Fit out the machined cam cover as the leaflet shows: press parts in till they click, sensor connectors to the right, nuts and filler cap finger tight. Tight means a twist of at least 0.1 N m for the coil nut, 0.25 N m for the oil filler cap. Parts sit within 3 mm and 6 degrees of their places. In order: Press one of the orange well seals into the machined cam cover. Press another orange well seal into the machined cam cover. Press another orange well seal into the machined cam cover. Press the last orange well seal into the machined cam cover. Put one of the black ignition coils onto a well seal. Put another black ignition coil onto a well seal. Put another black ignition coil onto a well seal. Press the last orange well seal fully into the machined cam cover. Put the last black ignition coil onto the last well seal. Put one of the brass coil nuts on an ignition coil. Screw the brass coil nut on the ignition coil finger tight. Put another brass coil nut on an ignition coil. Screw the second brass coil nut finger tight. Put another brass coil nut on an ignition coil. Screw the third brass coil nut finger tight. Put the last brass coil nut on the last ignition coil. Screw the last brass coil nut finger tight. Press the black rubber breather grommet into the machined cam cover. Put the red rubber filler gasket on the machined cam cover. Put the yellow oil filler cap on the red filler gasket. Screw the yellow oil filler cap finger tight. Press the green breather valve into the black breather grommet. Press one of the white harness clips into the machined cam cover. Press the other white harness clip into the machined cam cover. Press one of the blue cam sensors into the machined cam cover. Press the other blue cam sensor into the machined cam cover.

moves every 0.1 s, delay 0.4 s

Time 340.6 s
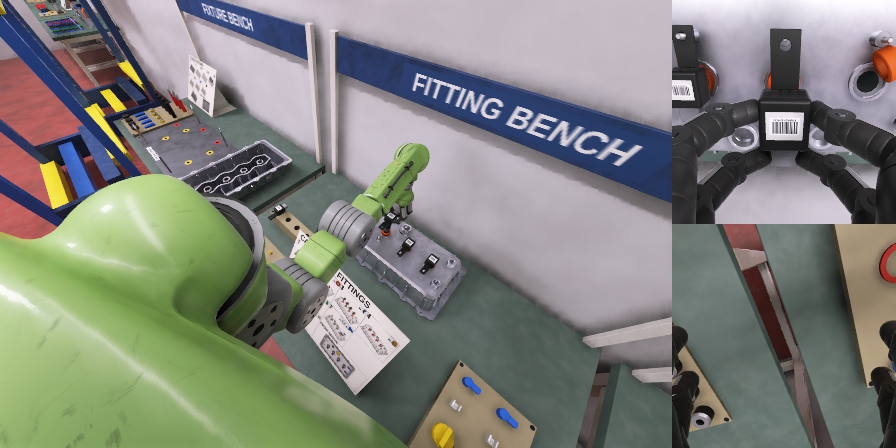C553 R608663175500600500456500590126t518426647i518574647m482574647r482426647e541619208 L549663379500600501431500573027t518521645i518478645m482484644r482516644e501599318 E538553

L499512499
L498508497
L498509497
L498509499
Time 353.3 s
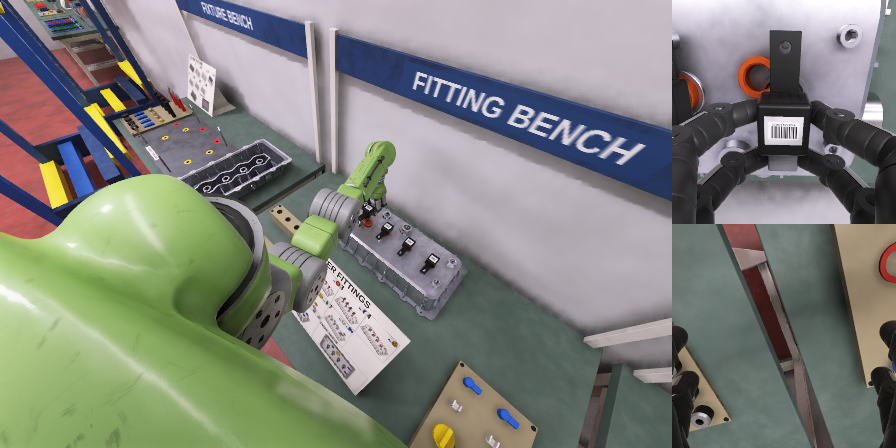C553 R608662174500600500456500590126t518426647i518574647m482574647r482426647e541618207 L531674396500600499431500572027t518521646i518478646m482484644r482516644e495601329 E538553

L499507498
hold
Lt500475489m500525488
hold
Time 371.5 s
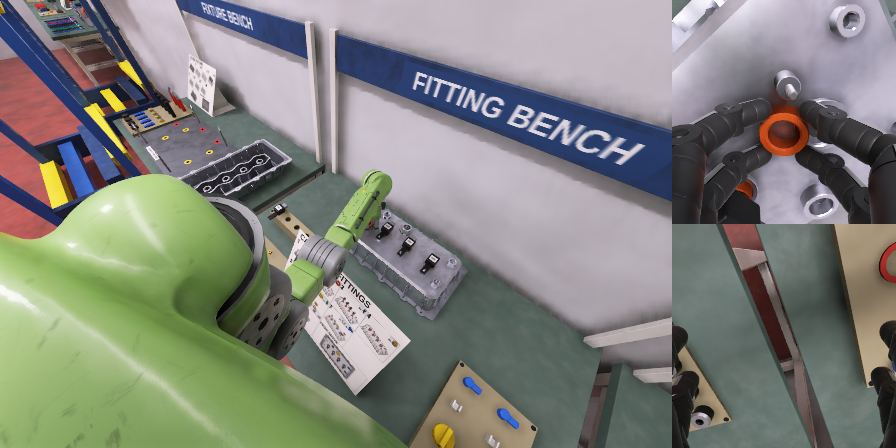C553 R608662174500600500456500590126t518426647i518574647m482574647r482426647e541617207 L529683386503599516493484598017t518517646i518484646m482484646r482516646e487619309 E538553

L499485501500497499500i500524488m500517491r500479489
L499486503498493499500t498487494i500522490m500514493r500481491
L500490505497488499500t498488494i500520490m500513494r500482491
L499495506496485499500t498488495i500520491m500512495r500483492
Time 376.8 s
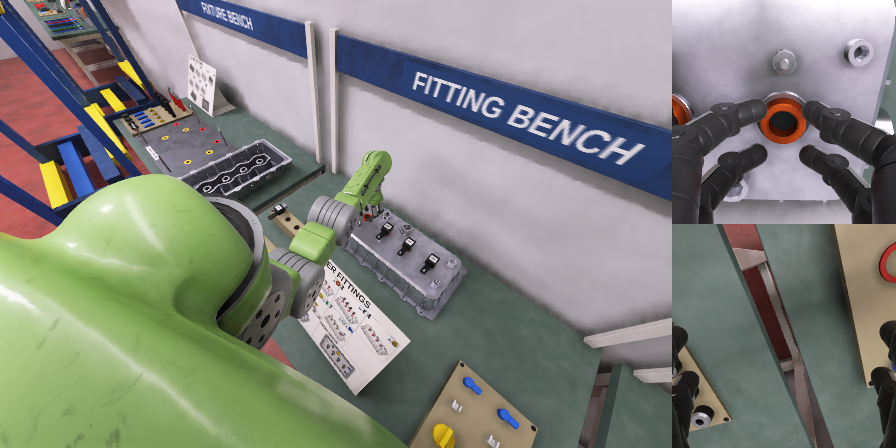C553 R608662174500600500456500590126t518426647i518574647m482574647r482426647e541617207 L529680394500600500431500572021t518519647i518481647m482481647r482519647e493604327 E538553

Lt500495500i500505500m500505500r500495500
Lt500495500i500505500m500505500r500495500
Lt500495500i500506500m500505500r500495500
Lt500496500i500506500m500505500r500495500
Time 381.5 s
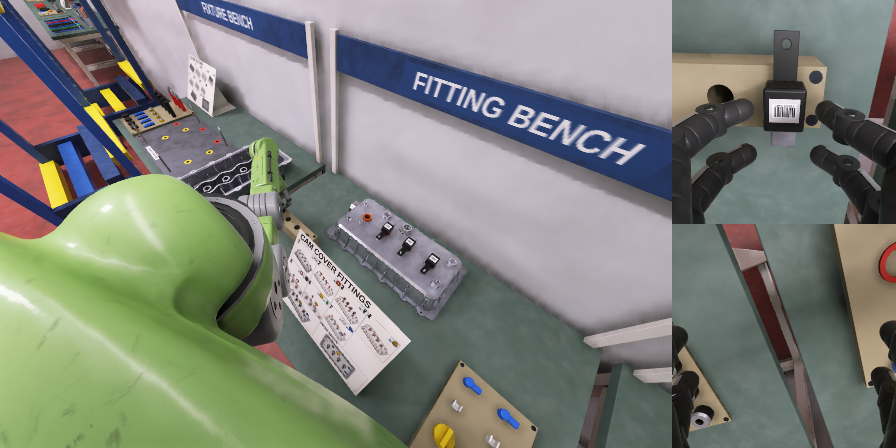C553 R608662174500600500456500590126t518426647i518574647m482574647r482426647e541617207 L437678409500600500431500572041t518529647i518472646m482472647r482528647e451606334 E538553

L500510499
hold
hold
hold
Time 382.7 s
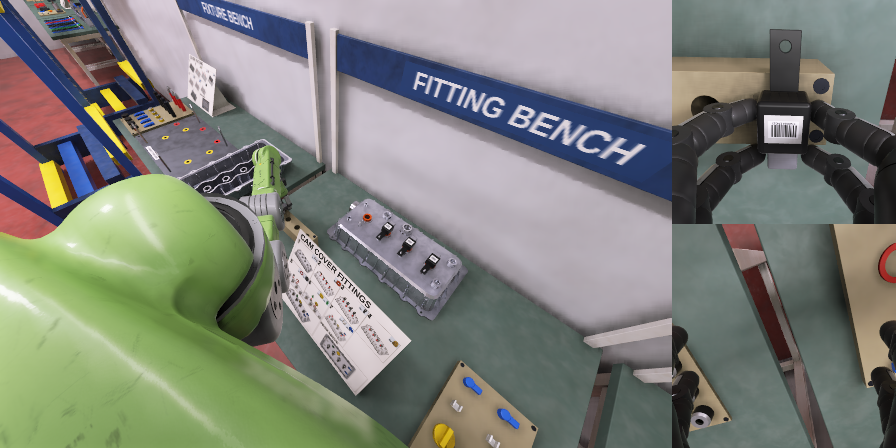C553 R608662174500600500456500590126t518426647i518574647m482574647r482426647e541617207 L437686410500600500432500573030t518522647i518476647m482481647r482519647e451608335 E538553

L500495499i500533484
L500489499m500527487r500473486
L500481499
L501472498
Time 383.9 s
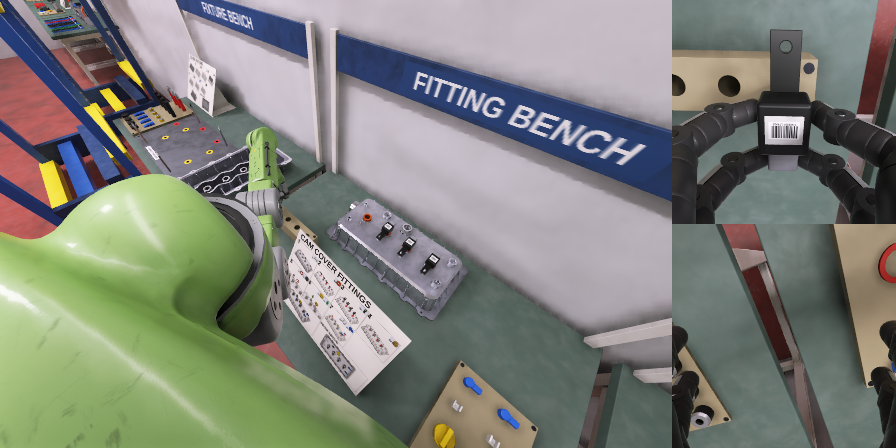C553 R608662174500600500456500590126t518426647i518574647m482574647r482426647e541617207 L437668410500600500432500573027t518522646i518478645m482484645r482516644e451602334 E538553

hold
hold
hold
L501498498
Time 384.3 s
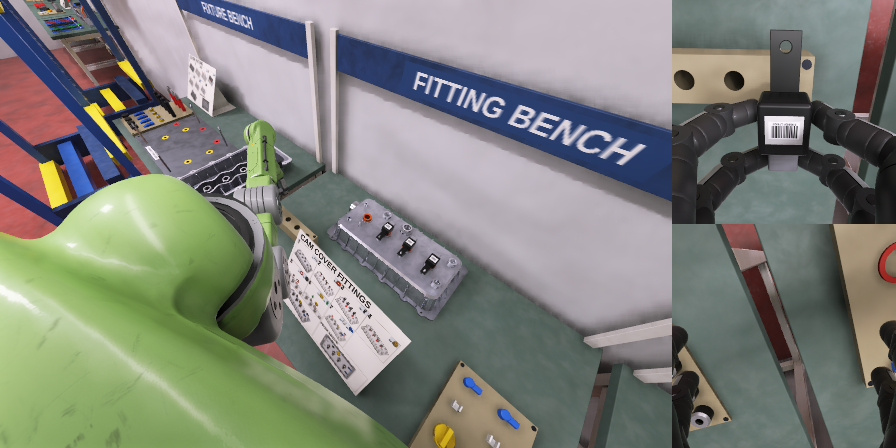C553 R608662174500600500456500590126t518426647i518574647m482574647r482426647e541617207 L437664410500600500432500573027t518522646i518478645m482484645r482516644e451600334 E538553

hold
L501498498
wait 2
L512495496
L525492495
L538490494
L548489492t500476489i500534483m500526488
L553489491
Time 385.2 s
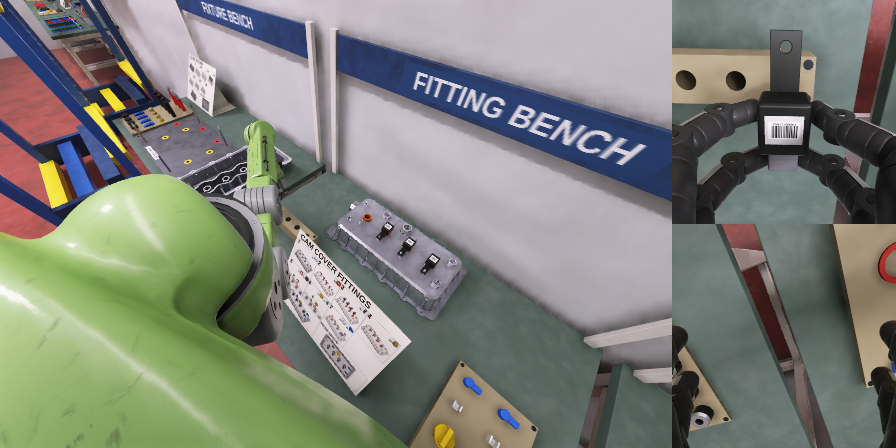C553 R608662174500600500456500590126t518426647i518574647m482574647r482426647e541617207 L437664409500600500432500573027t518522646i518478645m482484645r482516644e451600333 E538553

L553489492
L553491492
L554492492
L554494491
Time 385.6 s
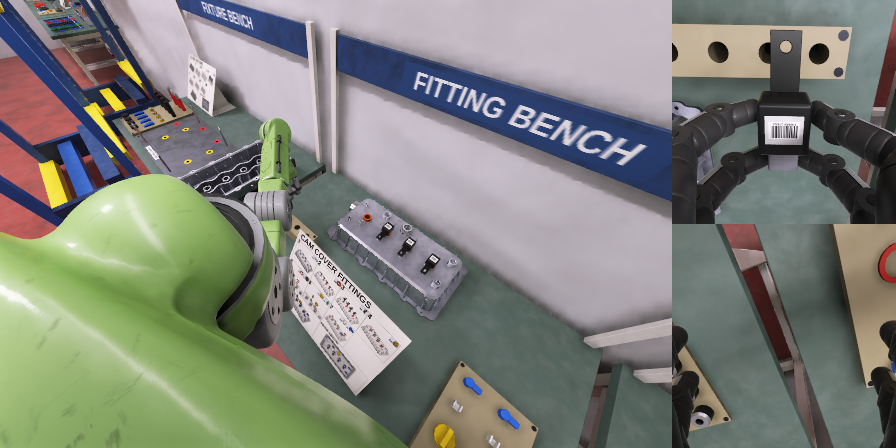C553 R608662174500600500456501590126t518426647i518574647m482574647r482426647e541617207 L453661407500600500432500573027t518521646i518478645m482484645r482516644e459601330 E538553

L553495492
L554497492500499500500r500474487
L554498492
L554500491
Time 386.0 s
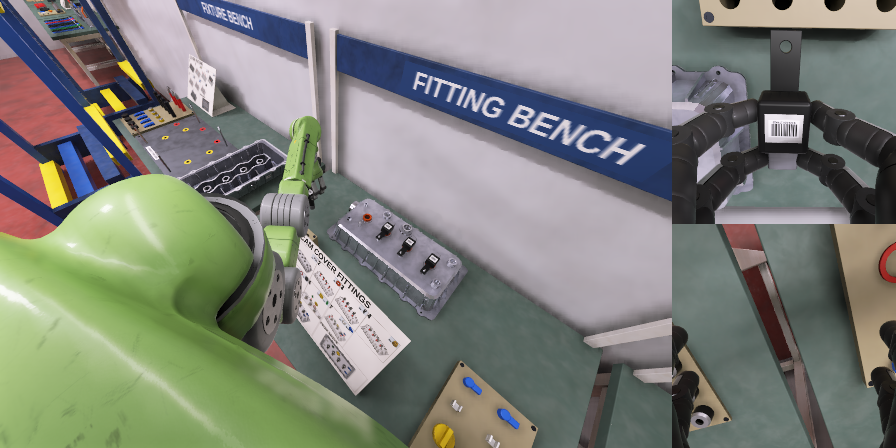C553 R608662174500600500456500590126t518426647i518574647m482574647r482426647e541617207 L477657404500600500432500573027t518521645i518478645m482484645r482515644e469599327 E538553

L553501492
L552503492
L550502493
L539502494
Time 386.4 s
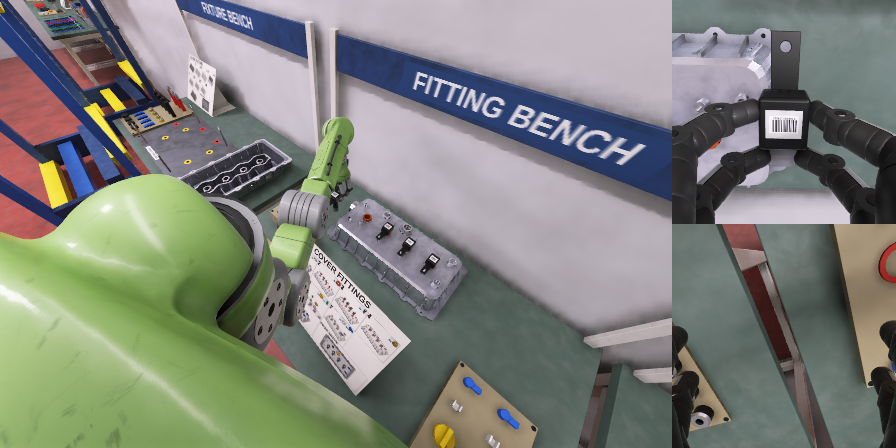C553 R608662174500600500456500590126t518426647i518574647m482574647r482426647e541617207 L500656400499600500431499572027t518521645i518478645m482484645r482515644e479597326 E538553

L527501495
L513500496
L503498498
hold
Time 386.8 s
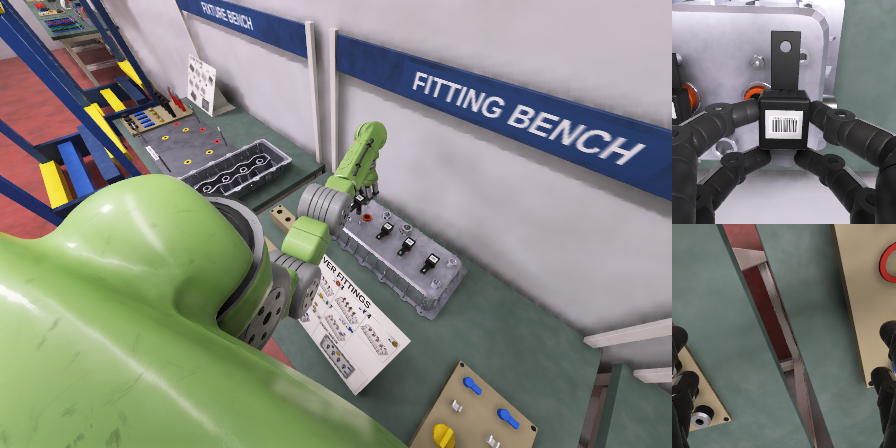C553 R608662174500600500456500590126t518426647i518574647m482574647r482426647e540617207 L524658397499600500431499572027t518521645i518478645m482484645r482515644e491594327 E538553

hold
hold
hold
L499499500
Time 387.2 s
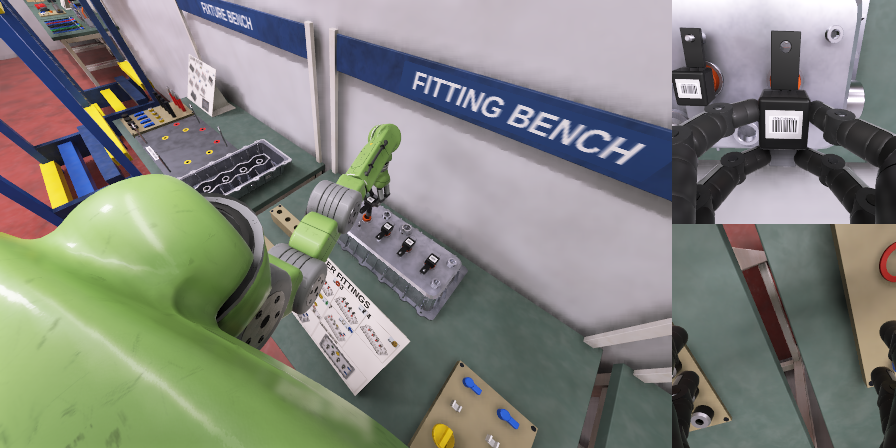C553 R608662174500600500456500590126t518426647i518574647m482574647r482426647e540617207 L531659395499600500431499572027t518521645i518478645m482484645r482515644e494593328 E538553

L498499500
hold
hold
hold
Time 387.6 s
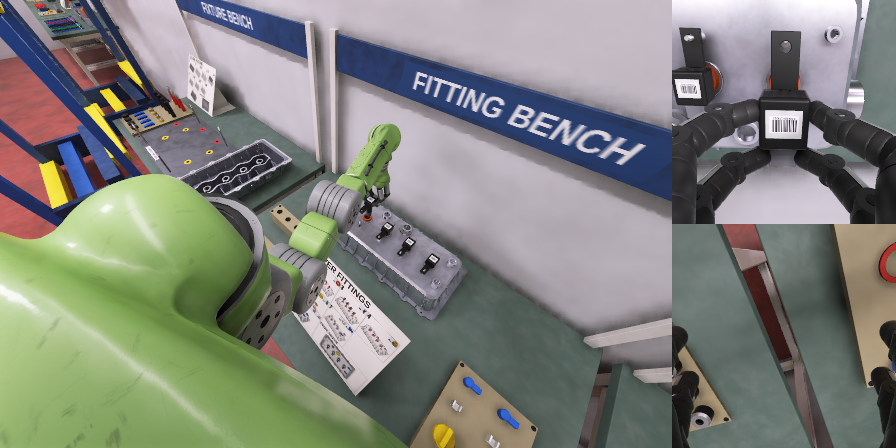C553 R608662174500600500456500590126t518426647i518574647m482574647r482426647e540617207 L531659396500600500431500572027t518521645i518478645m482484645r482515644e494594328 E538553

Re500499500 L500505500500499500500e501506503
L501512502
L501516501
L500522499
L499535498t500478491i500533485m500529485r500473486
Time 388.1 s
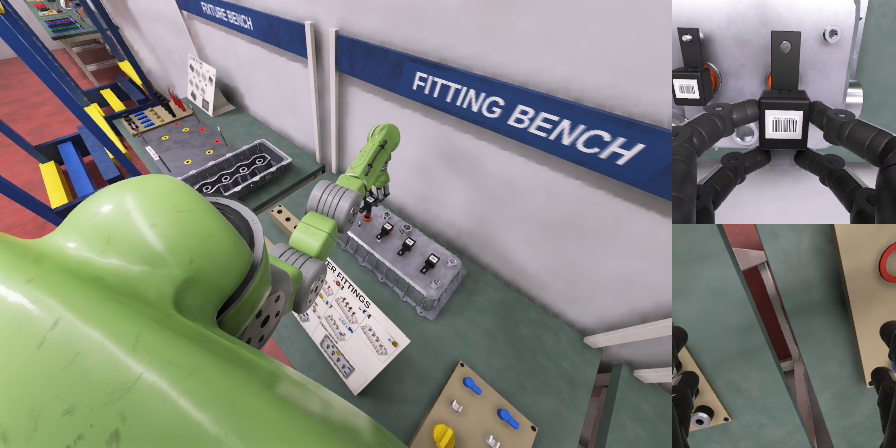C553 R608662174500600500456500590126t518426647i518574647m482574647r482426647e541617207 L531659396500600500431500572027t518521645i518478645m482484645r482515644e494594328 E538553

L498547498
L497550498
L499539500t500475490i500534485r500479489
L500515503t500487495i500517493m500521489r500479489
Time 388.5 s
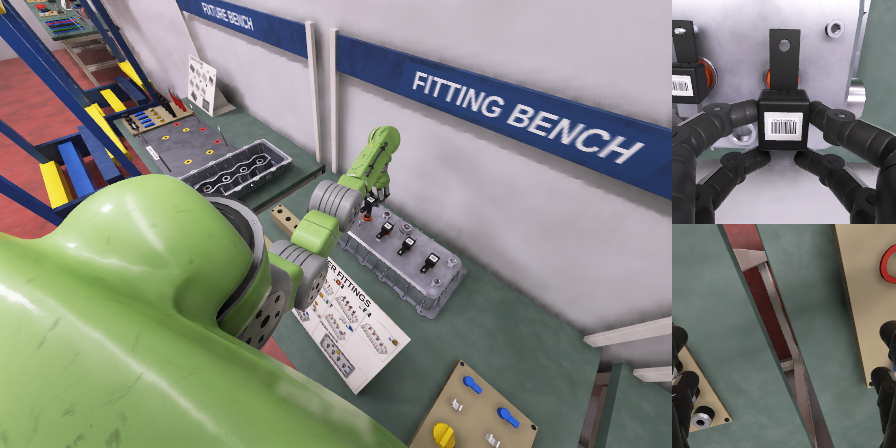C552 R608662175500600500456500590126t518426647i518574647m482574647r482426647e541616209 L532661399500600501430499572027t518521645i518478644m482484645r482515644e496595331 E538553

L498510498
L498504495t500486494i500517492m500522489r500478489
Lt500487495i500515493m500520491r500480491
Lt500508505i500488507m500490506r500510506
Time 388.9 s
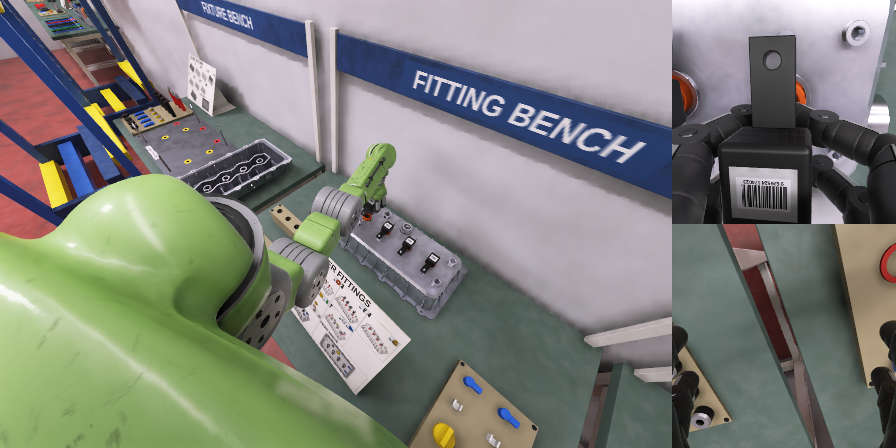C553 R608661174500600500456500590126t518426647i518574647m482574647r482426647e540616207 L532676397499600499430500572000t518508641i518497638m482495640r482505640e496601330 E538553

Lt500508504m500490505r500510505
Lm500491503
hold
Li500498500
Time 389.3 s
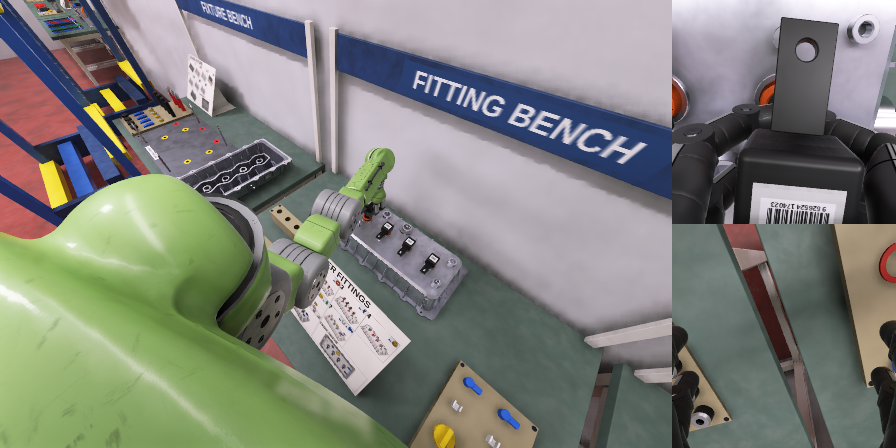C553 R608661174500600500456500590126t518426647i518574647m482574647r482426647e540616208 L532679397500600500430500572000t518507643i518497640m482495642r482505642e496602330 E538553

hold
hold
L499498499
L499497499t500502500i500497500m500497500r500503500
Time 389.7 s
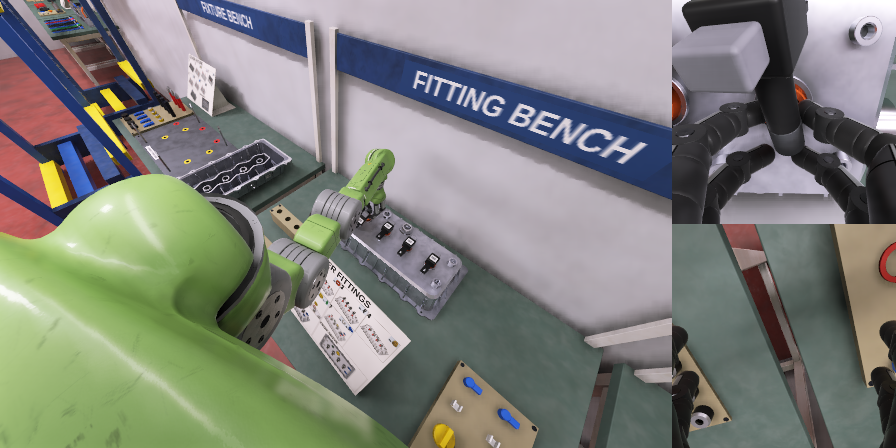C553 R608661174500600500456500590126t518426647i518574647m482574647r482426647e540616207 L532680396499600500430500572013t518515647i518486647m482486646r482514646e496602330 E538553

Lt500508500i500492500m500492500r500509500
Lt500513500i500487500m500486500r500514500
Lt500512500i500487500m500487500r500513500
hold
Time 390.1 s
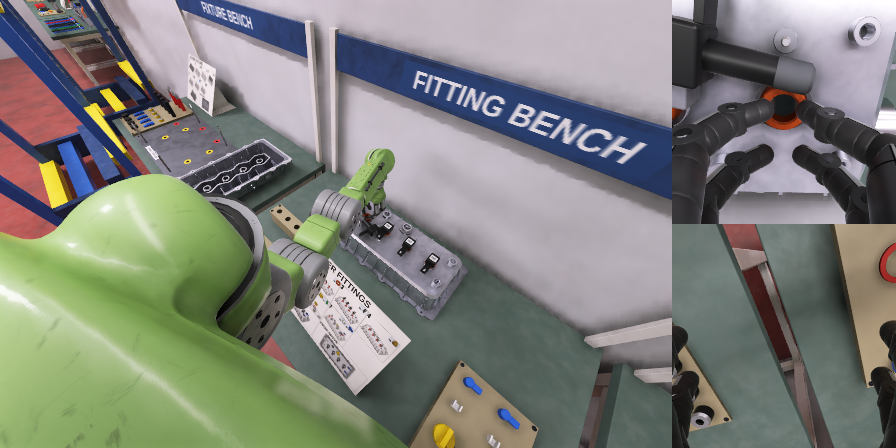C553 R608661174500600500456500590126t518426647i518574647m482574647r482426647e540616207 L532679397500600500430500572014t518515647i518485646m482485646r482514647e496602330 E538553

hold
hold
hold
hold
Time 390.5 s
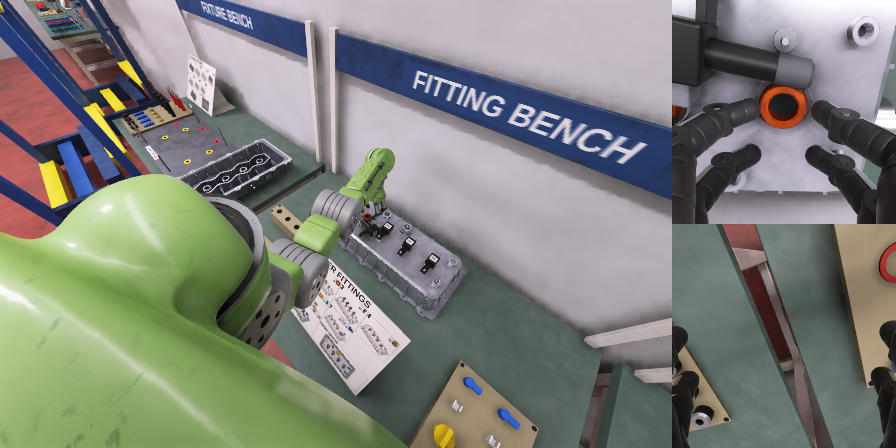C553 R608661174500600500456500590126t518426647i518574647m482574647r482426647e540616207 L531679397499600500430500572037t518527647i518474647m482473647r482526647e495602330 E538553

hold
L499490499
L499481499500502500500t500503500i500498500m500498500r500503500
L499481496500509499500t500508500i500492500m500492500r500508500
L500485493499517499500t500510500i500490500m500490500r500510500
L500491491499522499500
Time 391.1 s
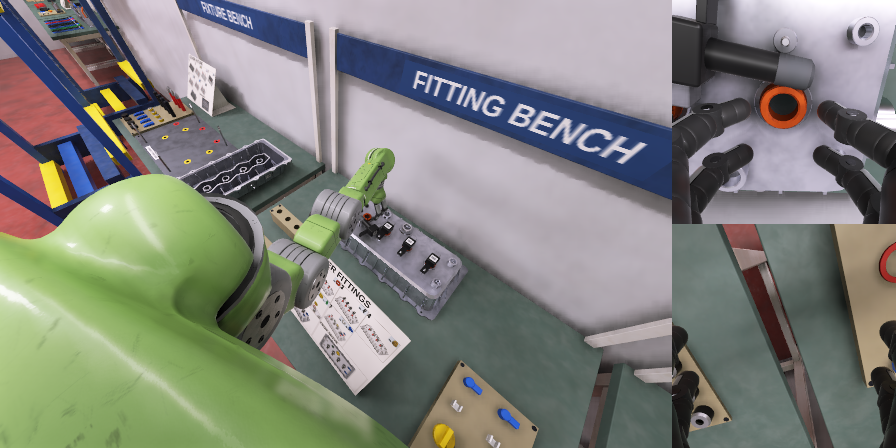C553 R608661174500600500456500590126t518426647i518574647m482574647r482426647e540616207 L531679397499600500430500572044t518530647i518469647m482470646r482530647e495602330 E538553

L500496491499525499500
L500499491498527499500
L500499490498527499500
L499499490499526498500
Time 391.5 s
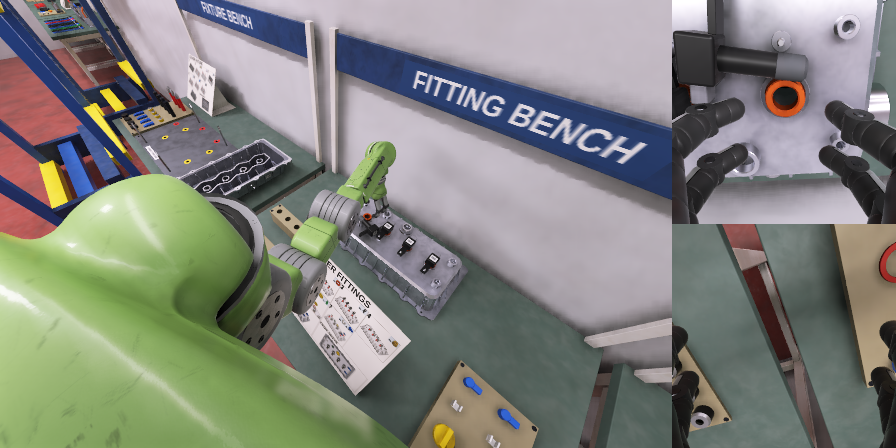C553 R608661174500600500456500590126t518426647i518574647m482574647r482426647e540616207 L532672395500600500441500581057t518537647i518463647m482464647r482537647e494601328 E538553

L499499490499526498500
L499499490499527498500
L500499490500527498500
L500500491500526498500
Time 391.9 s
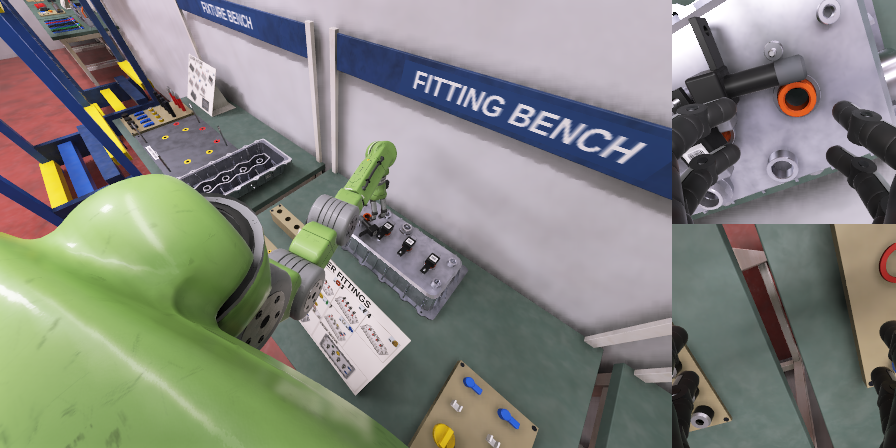C553 R608661174500600500456500590126t518426647i518574647m482574647r482426647e540616207 L532671392501600497477503597065t518540647i518459647m482460646r482540647e494603326 E538553

L500499491499526498500
L500499491499527497500
L500499490500527497500
L499499490500526497500
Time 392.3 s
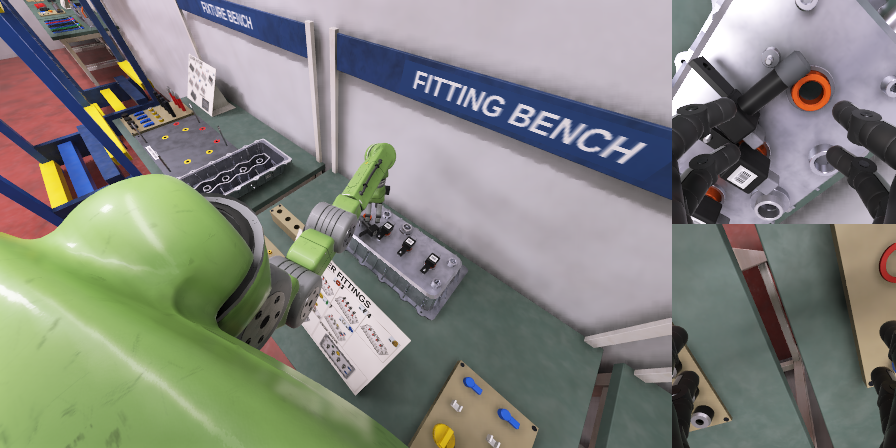C553 R608661174500600500456500590126t518426647i518574647m482574647r482426647e540616207 L532671388503600496518504598065t518540647i518459647m482460646r482540647e492606323 E538553

L500499491500525497500
L500503492500520498500
L500507494500514499500
L499505497500507499500
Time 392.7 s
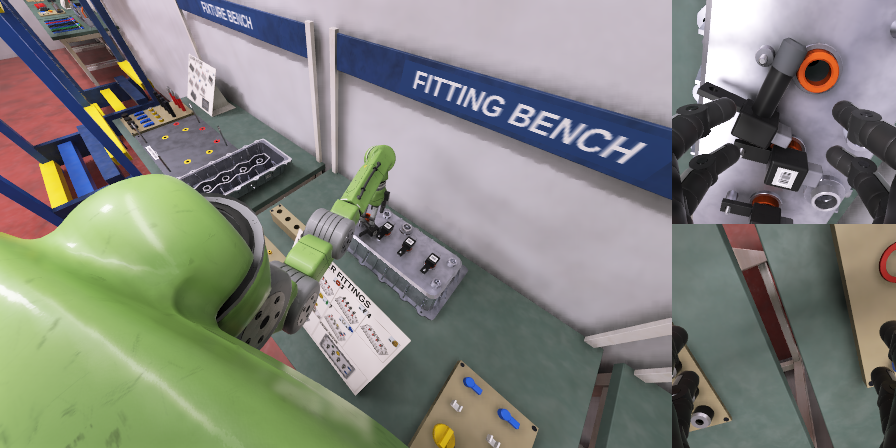C553 R608661174500600500456500590126t518426647i518574647m482574647r482426647e540616207 L532671384505600493556503583065t518540647i518459647m482459646r482540647e491609320 E538553

Le501513502
L499499499500500500500
hold
L499500499
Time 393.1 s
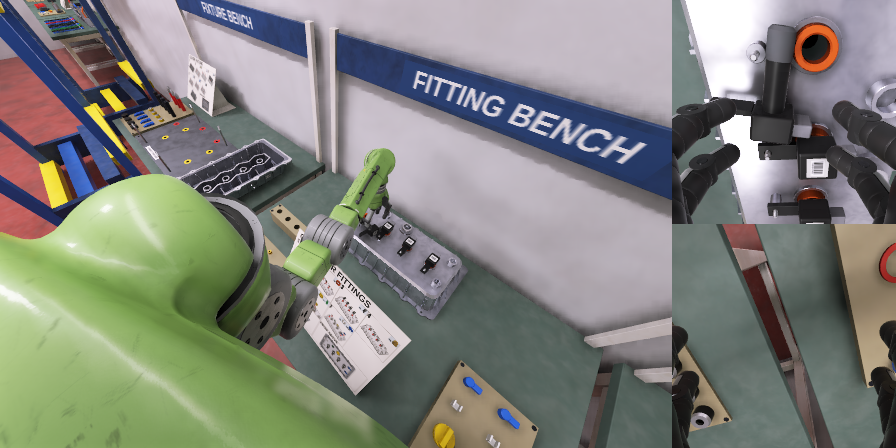C553 R608661174500600500456500590126t518426647i518574647m482574647r482426647e541616207 L532672381506600492579501561065t518540647i518459647m482460646r482540647e491612319 E538553

L499505499
L499510499500501500500
L499512499
L498512499
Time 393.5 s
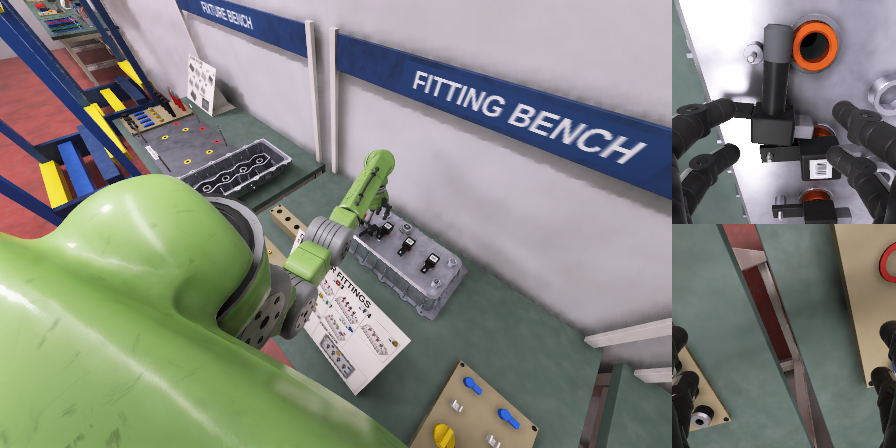C553 R608661174500600500456500590126t518426647i518574647m482574647r482426647e540616207 L532672380506599492580500560065t518540647i518459647m482460646r482540647e491613318 E538553

L499511499e500499501
Re500497500 L499510499e500500501
L499509499
L499509499
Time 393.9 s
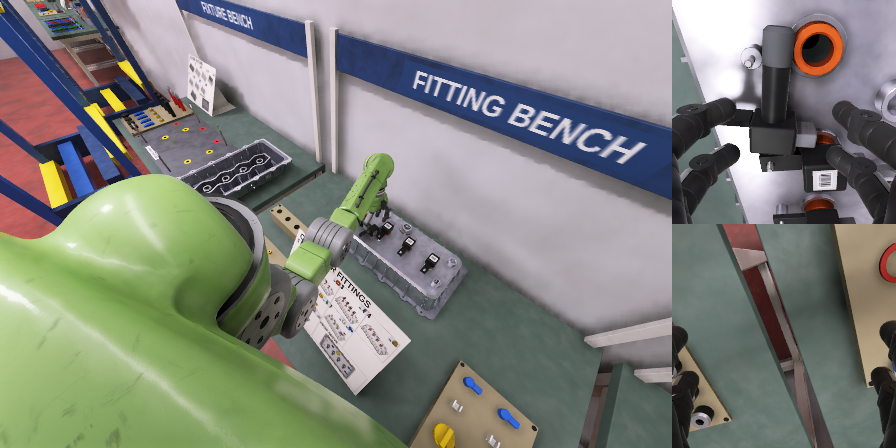C553 R608661174500600500456500590126t518426647i518574647m482574647r482426647e540616207 L532676380505599491581501559065t518540647i518459647m482460646r482540647e491614319 E538553

L499504500
L500501500
hold
Lt500497500i500503500m500503500r500497500
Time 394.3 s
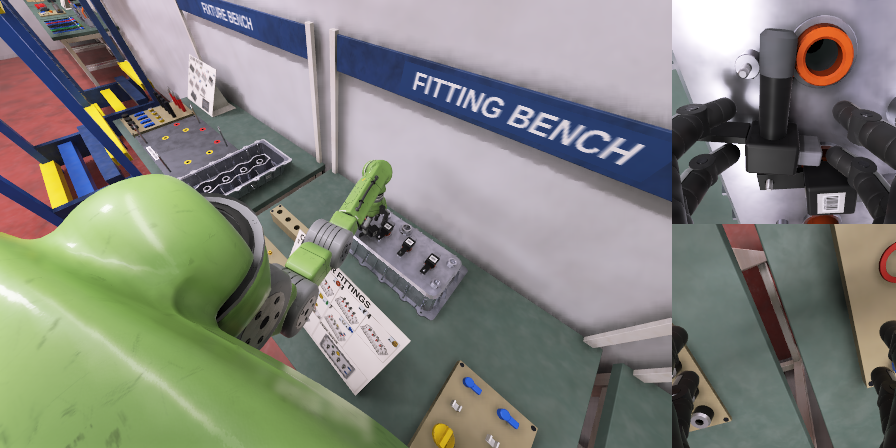C553 R608662174500600500456500590126t518426647i518574647m482574647r482426647e540616207 L532682380506599491581501559065t518540647i518459647m482460646r482540647e490616318 E538553

Lt500495500i500505500m500505500r500495500
Lt500495500i500505500m500505500r500495500
Lt500495500i500505500m500505500r500495500
Lt500495500i500505500m500505500r500495500
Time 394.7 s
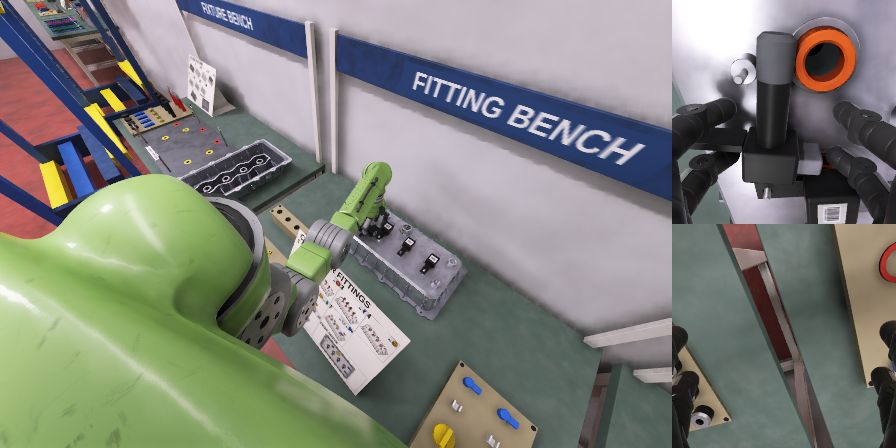C553 R608662174500600500456500590126t518426647i518574647m482574647r482426647e540616207 L532683380506599492580501559065t518540647i518459647m482460646r482540647e491616319 E538553

Lt500498500i500503500m500503500r500497500
Lt500496499i500506499m500507499r500493499
hold
Lt500495499i500506499m500509499r500491499
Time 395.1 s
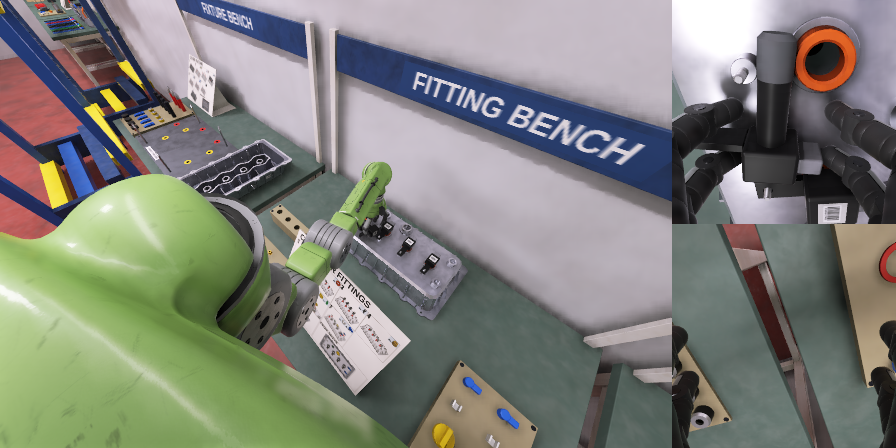C553 R608662174500600500456500590126t518426647i518574647m482574647r482426647e540616207 L532683380506599492580500559053t518534647i518465647m482465647r482535647e491616319 E538553

Lt500501500i500498501m500503500r500497500
L499498499i500497501m500504500r500497500
L499495499r500496500
L499490499m500505499
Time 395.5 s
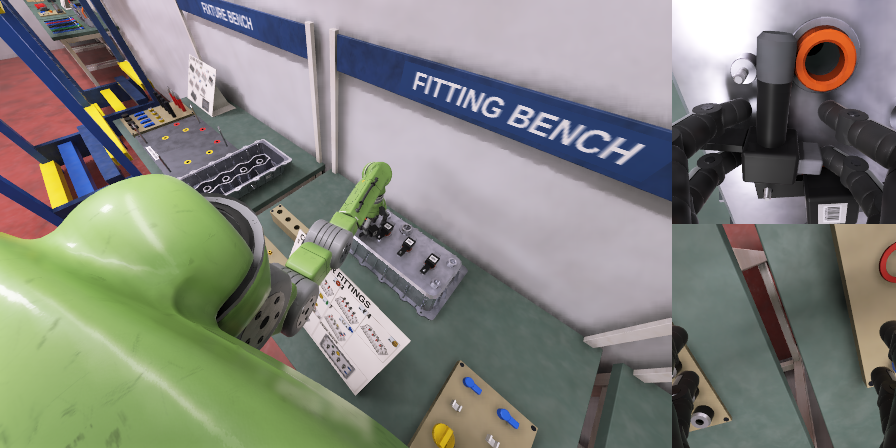C553 R608662174500600500456500590126t518426647i518574647m482574647r482426647e540616207 L532683380506599492580500559043t518530646i518471646m482466647r482534647e491616319 E538553

L498485501m500506499r500494499
L497483502
L496483503m500507499r500493499
L495483505
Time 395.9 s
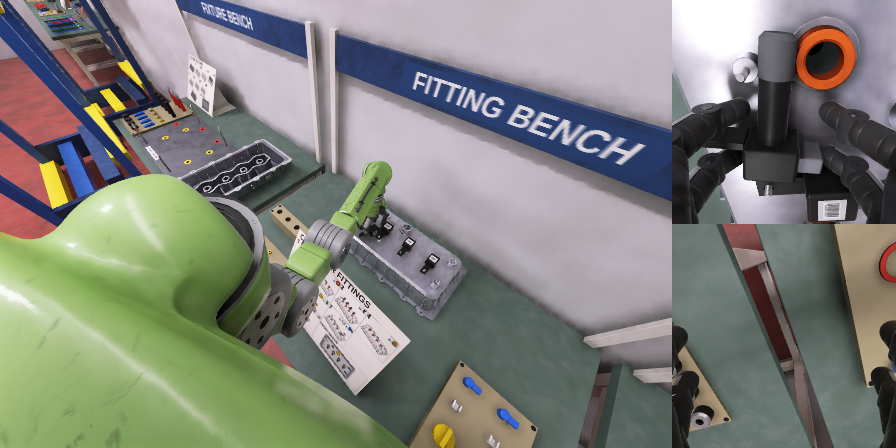C553 R608662174500600500456500590126t518426647i518574647m482574647r482426647e540616207 L532682380506599492580500559046t518531646i518469647m482465647r482535647e490616318 E538553

L495483506m500508499r500492498
L495484507
L493485508m500509499r500491498
L493486509
